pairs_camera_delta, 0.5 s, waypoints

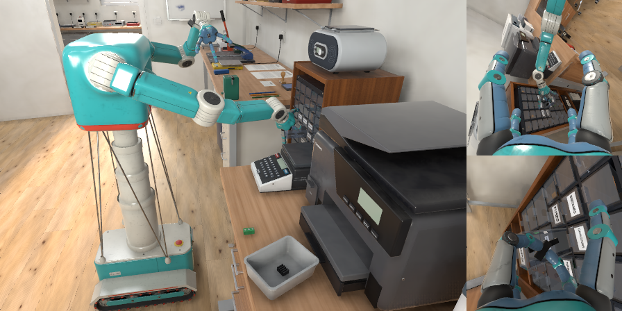R 255 -122 1336, 46 26 85, 81 27 -53, 10, tips 0 -12 111, 84 0 118, 0 12 111, -86 0 117. L -82 -457 1278, 30 78 -55, -95 30 -8, 126, tips 0 73 123, 73 0 123, 0 -73 123, -73 0 123. Camera 578, 0 -89 -46

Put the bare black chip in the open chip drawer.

R: position x=-1 y=+3 z=+2 rotation rx=+0.0 ry=+0.1 rz=+0.0 grip=-1 thumb thumb_x=+0 thumb_y=-1 thumb_z=+0 index index_x=+0 index_y=+0 index_z=+0 middle middle_x=+0 middle_y=-1 middle_z=+0 ring ring_x=+0 ring_y=+0 ring_z=-1 | L: position x=+0 y=+0 z=+0
